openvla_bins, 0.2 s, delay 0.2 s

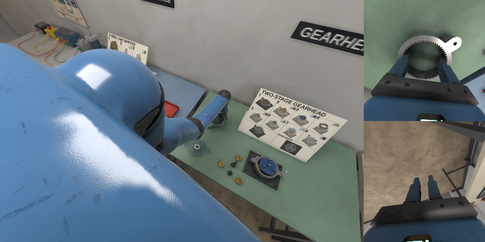R 641 752 416, 33 62 71, 68 -68 28, 22. L 237 -16 994, 0 55 84, -100 -1 1, 73. Base. Head 52 57. Camera 852, 0 -55 -84

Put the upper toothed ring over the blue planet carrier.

128 128 128 128 128 128 60 129 124 121 128 128 128 255 128 128 128 128 128
